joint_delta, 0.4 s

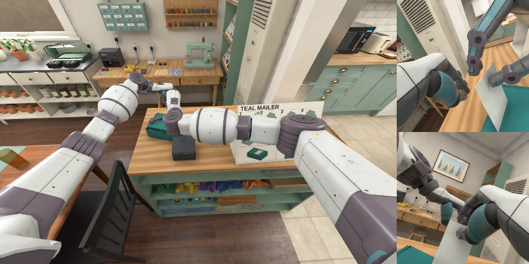R joints 79 12 -95 91 -18 -71 109, 792 222 194, 72 24 -65, 67 -3 74, 16, tips 21 39 153, 33 76 155, 9 75 155. L joints 62 29 -31 54 95 -68 -53, 872 226 134, 4 -42 -91, -57 73 -36, 0, tips 21 -54 151, 32 -62 154, 7 -61 153. Torso joints 558. Base. Head 6 46. Camera 122 7 660, 69 7 -72, 10 -99 0

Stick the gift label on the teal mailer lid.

R484475512506500411484501t500499500i500501500 L528493490444523406457500t505472486i496521490m500508496 B500500500
